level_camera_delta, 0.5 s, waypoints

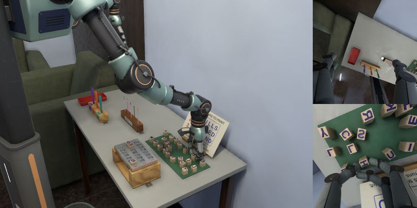R 164 700 930, -1 100 0, -26 0 97, 5, tips 0 -19 146, 12 18 146, -12 -12 128. L -242 358 1581, 0 100 0, 78 0 -62, 126, tips 0 75 145, 12 -74 147, -12 -74 147. Base. Camera 733, 0 44 90, 100 1 0

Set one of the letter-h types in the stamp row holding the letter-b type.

R500500500500500500495t500500499i500490497m500500500 L500500500 B500500500
